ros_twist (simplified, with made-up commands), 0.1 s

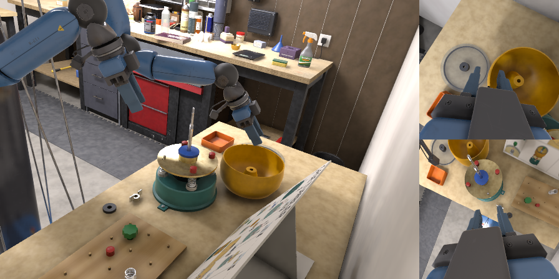R 417 76 272, 35 29 -89, 56 -83 -5, 36. L 624 407 128, 52 26 -81, 33 -94 -10, 40. Camera 904 -464 572, -40 79 -47, 85 51 12

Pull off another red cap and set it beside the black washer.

right_twist: {linear: {x: 0.052, y: 0.248, z: -0.064}, angular: {x: -0.32, y: 0.26, z: 0.44}}
right_gripper: {position: 0.036}
left_twist: {linear: {x: 0.000, y: 0.000, z: 0.000}, angular: {x: 0.00, y: 0.00, z: 0.00}}
left_gripper: {position: 0.040}
